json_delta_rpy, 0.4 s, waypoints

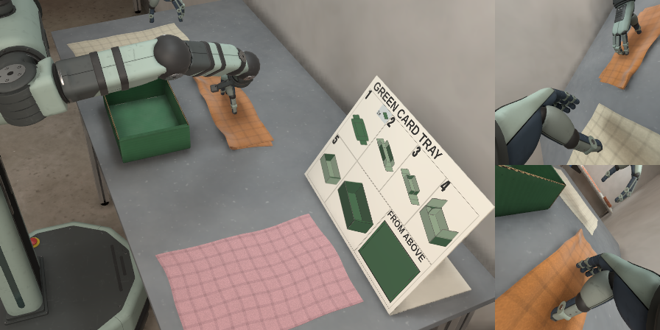R 572 23 20, 0 1 -100, -1 100 1, 79, tips 12 -6 104, 18 85 105, 3 85 105, -11 86 102. L 465 301 146, 1 0 -100, -98 17 -1, 70, tips 12 2 104, 18 -81 105, 4 -80 105, -10 -82 102. Base. Camera 187 -1219 982, 25 69 -68, 95 -32 2

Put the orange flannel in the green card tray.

{"right": {"position": {"x": 0.2, "y": 0.4, "z": -8.7}, "thumb": {"thumb_x": 0.0, "thumb_y": -0.4, "thumb_z": -0.3}, "index": {"index_x": 0.0, "index_y": -0.1, "index_z": 0.0}, "middle": {"middle_x": 0.5, "middle_y": -0.1, "middle_z": -0.5}}, "left": {"position": {"x": 0.0, "y": -0.1, "z": -0.1}, "thumb": {"thumb_x": 0.4, "thumb_y": 0.5, "thumb_z": 0.1}, "index": {"index_x": -0.2, "index_y": 0.1, "index_z": 0.1}, "middle": {"middle_x": 0.0, "middle_y": -0.2, "middle_z": 0.0}, "ring": {"ring_x": -0.1, "ring_y": 0.7, "ring_z": 0.2}}, "base": {"forward": -0.1, "left": 0.0, "turn_left": 0.0}}
